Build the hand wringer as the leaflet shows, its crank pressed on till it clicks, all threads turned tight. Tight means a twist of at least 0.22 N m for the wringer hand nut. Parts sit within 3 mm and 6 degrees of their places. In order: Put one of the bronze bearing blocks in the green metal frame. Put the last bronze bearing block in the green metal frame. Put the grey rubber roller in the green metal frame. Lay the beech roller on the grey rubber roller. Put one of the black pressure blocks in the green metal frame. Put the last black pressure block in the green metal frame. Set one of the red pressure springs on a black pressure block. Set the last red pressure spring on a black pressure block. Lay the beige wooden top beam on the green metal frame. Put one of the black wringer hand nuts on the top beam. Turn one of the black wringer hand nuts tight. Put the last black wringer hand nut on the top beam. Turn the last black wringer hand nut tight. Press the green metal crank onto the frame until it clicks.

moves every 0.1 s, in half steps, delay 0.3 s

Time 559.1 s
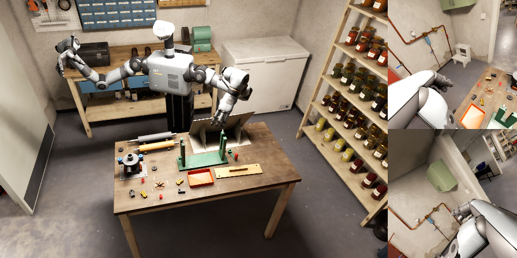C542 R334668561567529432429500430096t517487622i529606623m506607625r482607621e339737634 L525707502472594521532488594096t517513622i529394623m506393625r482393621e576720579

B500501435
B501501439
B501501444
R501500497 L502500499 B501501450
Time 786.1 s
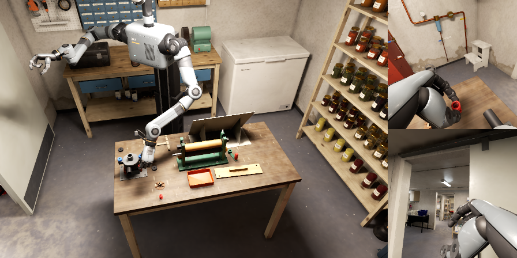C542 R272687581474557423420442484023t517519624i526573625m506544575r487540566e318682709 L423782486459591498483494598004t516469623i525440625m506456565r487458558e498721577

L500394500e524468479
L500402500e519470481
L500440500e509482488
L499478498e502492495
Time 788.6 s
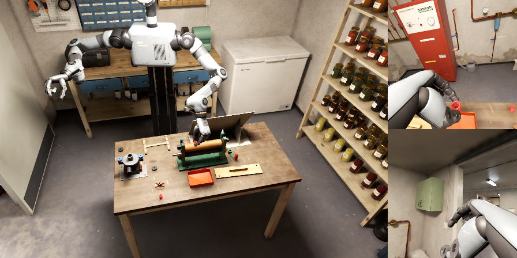C542 R329687513514558419437442448023t517519624i526573625m506544575r487540566e309682648 L507749501465591480438494578004t516469623i525440625m506456565r487458558e541711616

B500500576
Lt503494499 B500500570
B500500564
R496500501 L497500499 B500500557
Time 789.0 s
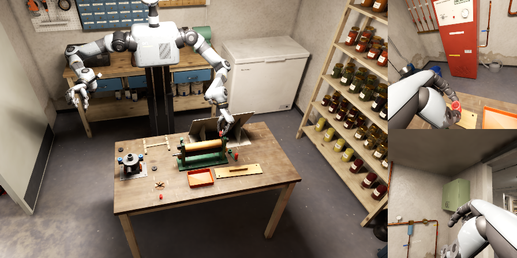C542 R368687491533558425451442434023t517519624i526573625m506544575r487540566e315682618 L543749523471591472421494561004t516469623i525440625m506456565r487458558e548711643

B500500550
L497498499 B500500541
B500500532
R496500501 L497498499 B500500523
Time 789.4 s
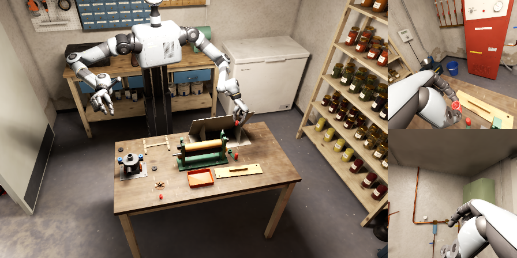C542 R402687482547558433465442426023t517519624i526573625m506544575r487540566e326682596 L568749547477591466411494545005t517469624i525440625m506456565r487458558e550711665

B500500513
R496500499500502500500 L497500497500502500500
B497500492
B492500479
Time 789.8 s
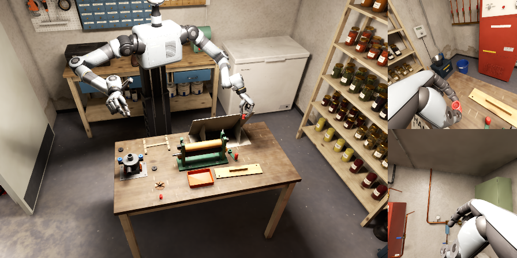C542 R420687479553558438473442423023t517519624i526573625m506544575r487540566e333682585 L579749561480591464407494535005t517469624i525440625m506456565r487458558e548711677

R497498503 L496498501 B486500465
R492496507 B482501453
R490496508 L493494505 B478501443
L494496502 B475502435
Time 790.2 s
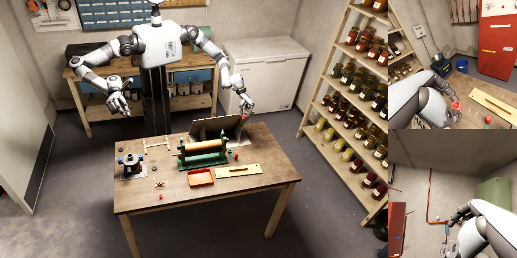C542 R417687480552558437471442423023t517519624i526573625m506544575r487540566e331682588 L577749559479591465408493537005t517469624i525440625m506456565r487458558e548711676

R497500503 B472502430
L500500500 B470502426
B469502424
B469502422
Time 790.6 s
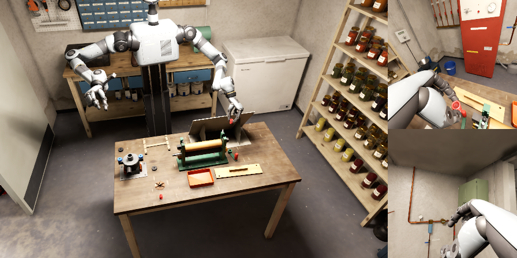C542 R383687494541558429459442429023t517519624i526573625m506544575r487540566e317682614 L554749546474591468415494552005t517469624i525440625m506456565r487458558e545711666

B470503423
B471502427
B473502435
B477502444
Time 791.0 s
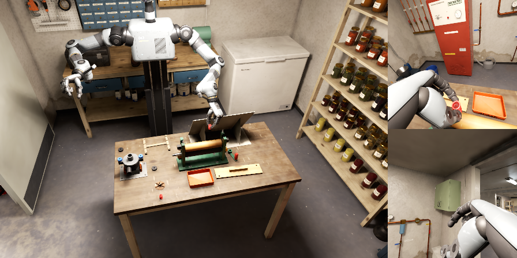C542 R341687522524558422444442440023t517519624i526573625m506544575r487540566e304682654 L520749534468591475429494570005t517469624i525440625m506456565r487458558e538711653

B481501451
L506502498 B485501462
R502500495 B489501474
R502500493 Lt501493498 B494501486
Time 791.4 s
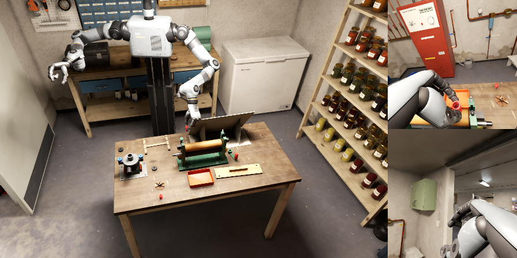C542 R310687555508557419433442453023t517519624i526573625m506544575r487540566e300682691 L487748530463591482444494583005t517469624i525440625m506456565r487458558e529711642

R504502492 L504502499
hold
hold
hold
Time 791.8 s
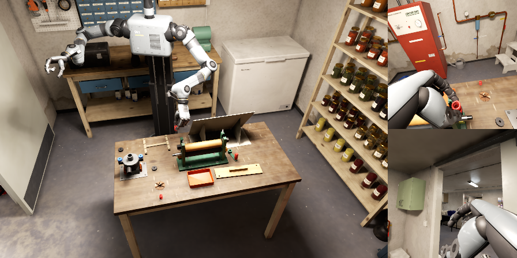C542 R299686571501557418430442459023t517519624i526573625m506544575r487540566e301682707 L474748531462591485452494587005t517469624i525440625m506456565r487458558e525711639

hold
hold
L502502499500476500500 B500500500
L507506495500452500500
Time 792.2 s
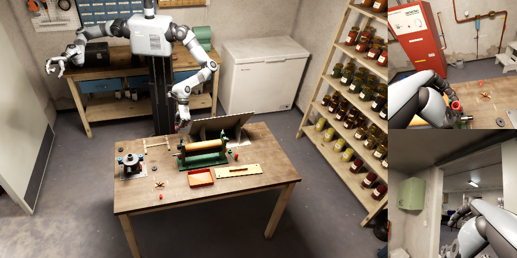C542 R300687569501558418430442458023t517519624i526573625m506544575r487540566e301682706 L475749530462591485451494587004t516469623i525440625m506456565r487458558e525711639

L508508493500442500500
L506506494500442500500
L504506494499442498500
L505504496499442498500e447512470
